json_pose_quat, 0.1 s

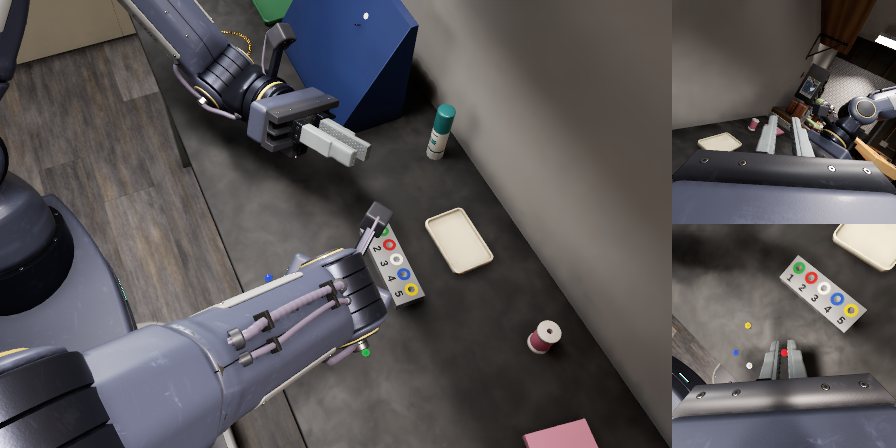R 426 -101 33, 19 40 -90, 70 -70 -16, 9. L 492 0 156, 40 -90 17, -86 -31 42, 18. Camera 276 -380 721, 24 46 -86, 91 -41 4
{"right": {"position": [0.426, -0.101, 0.033], "rotation": [0.155, -0.906, -0.358, -0.167], "gripper": 0.009}, "left": {"position": [0.492, 0.000, 0.156], "rotation": [0.544, 0.605, -0.225, 0.536], "gripper": 0.018}}

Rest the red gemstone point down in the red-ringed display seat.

{"right": {"position": [0.435, -0.099, 0.053], "rotation": [0.241, -0.911, -0.302, -0.144]}}
